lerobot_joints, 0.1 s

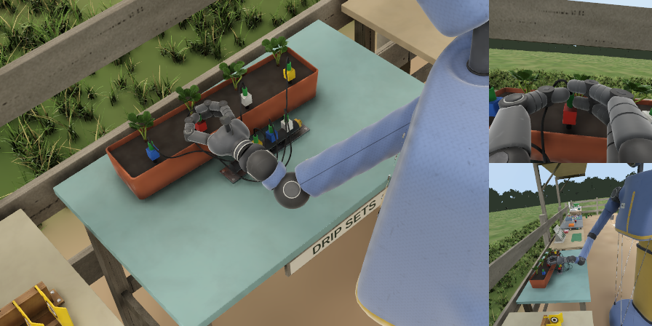R joints 23 32 -66 92 69 -28 116, 865 -266 166, 96 -28 -1, -28 -96 1, 0, tips 0 -13 157, 15 4 160, -15 14 161. Torso joints 916. Base. Camera -219 844 1622, 44 -52 -73, -82 -56 -10
{"j1.pos": 22.9, "j2.pos": 31.9, "j3.pos": -65.8, "j4.pos": 91.7, "j5.pos": 69.1, "j6.pos": -28.5, "j7.pos": 115.6, "grip.pos": 0, "thumb_x.pos": 0.0, "thumb_y.pos": -12.9, "thumb_z.pos": 157.5, "index_x.pos": 15.2, "index_y.pos": 4.1, "index_z.pos": 160.4, "middle_x.pos": -15.2, "middle_y.pos": 14.0, "middle_z.pos": 161.2, "t1.pos": 915.8, "forward.pos": 0.0, "left.pos": 0.0, "turn_left.pos": 0.0}

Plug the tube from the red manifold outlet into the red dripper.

{"j1.pos": 22.8, "j2.pos": 31.5, "j3.pos": -65.8, "j4.pos": 91.2, "j5.pos": 69.1, "j6.pos": -28.3, "j7.pos": 115.7, "grip.pos": 0, "thumb_x.pos": 0.0, "thumb_y.pos": 8.1, "thumb_z.pos": 142.6, "index_x.pos": 15.2, "index_y.pos": -13.4, "index_z.pos": 147.9, "middle_x.pos": -15.2, "middle_y.pos": -8.9, "middle_z.pos": 147.5, "t1.pos": 915.7, "forward.pos": 0.0, "left.pos": 0.0, "turn_left.pos": 0.0}
